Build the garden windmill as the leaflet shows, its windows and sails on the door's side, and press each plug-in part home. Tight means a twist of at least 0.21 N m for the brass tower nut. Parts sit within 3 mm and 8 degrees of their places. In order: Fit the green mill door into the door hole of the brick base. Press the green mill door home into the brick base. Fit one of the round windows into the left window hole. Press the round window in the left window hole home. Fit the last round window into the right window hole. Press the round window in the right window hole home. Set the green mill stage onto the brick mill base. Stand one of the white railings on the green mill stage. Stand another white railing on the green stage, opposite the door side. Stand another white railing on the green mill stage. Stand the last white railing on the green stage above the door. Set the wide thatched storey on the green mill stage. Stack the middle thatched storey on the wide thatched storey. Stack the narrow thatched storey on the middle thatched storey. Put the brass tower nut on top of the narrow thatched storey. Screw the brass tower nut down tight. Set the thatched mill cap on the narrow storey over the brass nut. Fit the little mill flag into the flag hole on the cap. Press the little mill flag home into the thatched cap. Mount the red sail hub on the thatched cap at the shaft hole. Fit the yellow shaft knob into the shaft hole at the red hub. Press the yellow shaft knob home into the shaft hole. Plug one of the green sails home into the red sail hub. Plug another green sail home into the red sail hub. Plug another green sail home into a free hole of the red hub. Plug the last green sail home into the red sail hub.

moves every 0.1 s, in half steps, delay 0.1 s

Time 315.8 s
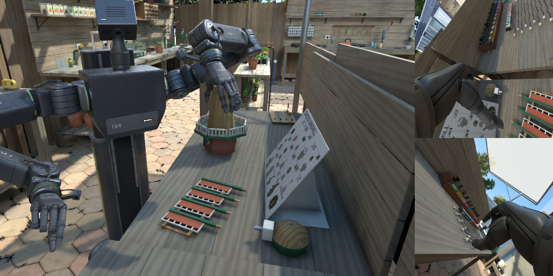C522 R421600360521566428557432454028t512511604i513568605m505536562r492534555l482533550e329556415 L504548435500600500453500588081t513519598i517403601m503402600r489402598l476404580e534515520

hold
hold
hold
hold
hold
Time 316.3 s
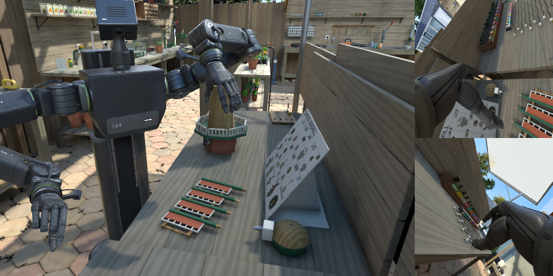C522 R421600360521566428557432454028t512511604i513568605m505536562r492534555l482533550e330556415 L504549435500600500453500588081t513519598i517403601m503402600r489402598l476404580e533515520

hold
hold
L514522493i500495497r500499499l500499499e499498502
L533546483t499506496i500490493m500494495r500493495l500495495e508514498
L552574472t497511492i500488490m500489491r500490492l499493493
L565592464t499510492i500492492r500490492l499494494
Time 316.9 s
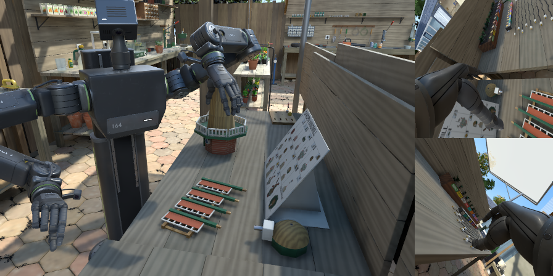C522 R421600360521566428557432454028t512511604i513568605m505536562r492534555l482533550e330556415 L506551434500600500453500588081t513521598i517401600m503400599r489400596l476403579e534516520

L572604459t501505495i500494494l498495494
L574608457t502502498i500497497
L574608457e515552477
L574608457e512550474
L575606458e510550471
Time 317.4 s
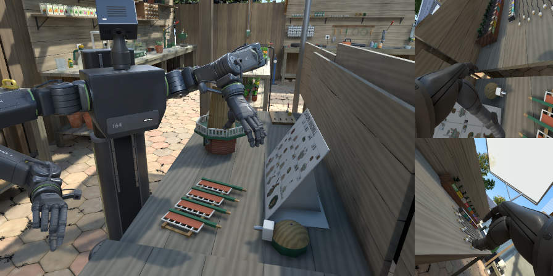C522 R421600360521566428557432454028t512511604i513568605m505536562r492534555l482533550e330556415 L521572425500600501453499588081t513531590i517391591m503391591r489390588l474396572e538526517

L575606458e508552467
L575608458l500499499e505554463
L574608457e501556458
L575608456e498560456
L574608457e494564451
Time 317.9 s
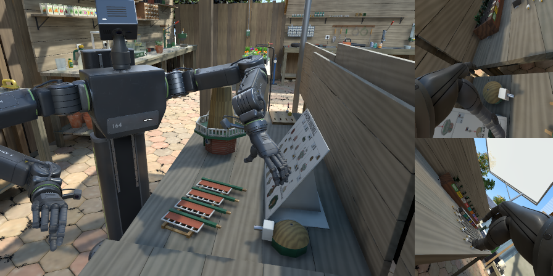C522 R421600360521566428557432454028t512511604i513568605m505536562r492534555l482533550e330556415 L536595416499600501453499588081t513531590i517391591m503391591r489390588l474396571e540537510

L574608457e489566447
L574604457e483566446
L566592462e480562446
L553574470e480554451
L534546481
